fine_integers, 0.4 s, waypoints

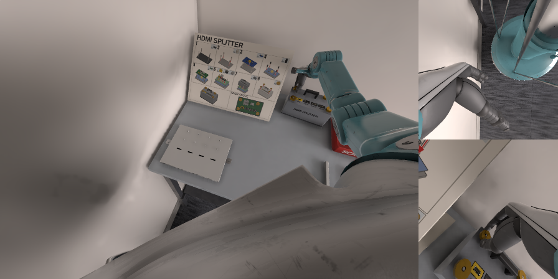R 487 -668 950, 0 0 -100, 74 -67 0, 9, tips 10 30 124, 15 63 125, 6 44 68. L -22 257 644, -71 0 -70, -70 3 71, 96, tips 15 12 123, 21 -106 124, 4 -106 125. Base. Head -26 57. Camera 96 -30 1479, 49 -23 -84, -43 -90 0
48746,-66787,94966,-28717,-12711,-81,864,987,2986,12386,1547,6324,12512,628,4376,6771,-2196,25665,64407,17273,-17750,-7194,9600,1513,1197,12310,2121,-10568,12423,408,-10622,12529,0,0,0,-4453,10011

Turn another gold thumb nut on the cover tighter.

48539,-67000,95066,-30123,-8942,5,0,2094,5588,11438,1934,4026,11611,631,4378,6375,-2237,25651,64412,17275,-17724,-7269,9600,1512,1196,12310,2121,-10564,12425,408,-10618,12530,-45,35,-6,-4427,10012
